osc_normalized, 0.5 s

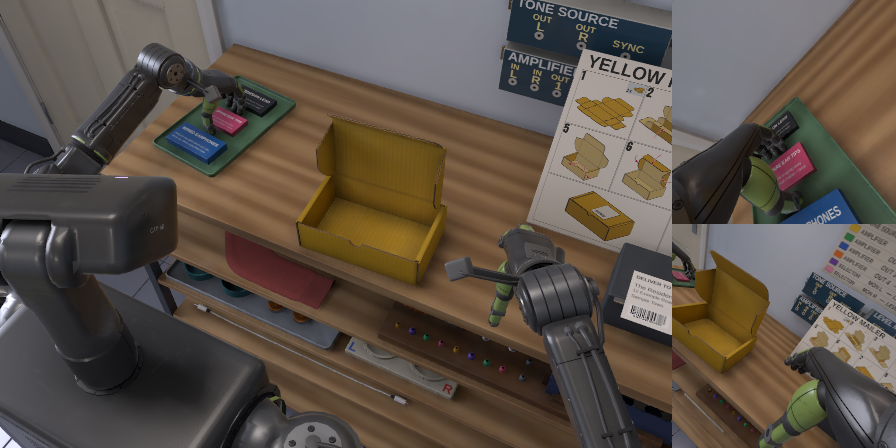R 424 -291 925, 13 22 -97, 96 22 18, 96, tips 15 -12 123, 21 106 124, 4 106 125, -13 107 122, -28 103 103. L 649 360 798, 1 5 -100, -99 16 -1, 61, tips 15 -8 124, 21 -84 125, 4 -85 125, -12 -86 122, -28 -88 109. Base. Camera -146 -391 1704, 55 35 -76, 48 -88 -6

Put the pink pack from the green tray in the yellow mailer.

[-0.003, -0.001, 0.001, 0.000, 0.000, 0.000, -1.00, 0.000, 0.000, 0.000, 0.000, 0.000, 0.000, 0.000, 0.000, 0.000, 0.000, 0.000, 0.000, 0.000, 0.000, 0.000, 0.002, -0.005, 0.015, 0.000, 0.000, 0.000, 0.23, -0.002, -0.079, -0.001, 0.006, 0.080, -0.001, 0.000, 0.074, 0.000, 0.000, 0.074, 0.000, 0.000, 0.070, 0.000, 0.000, 0.000, 0.000]
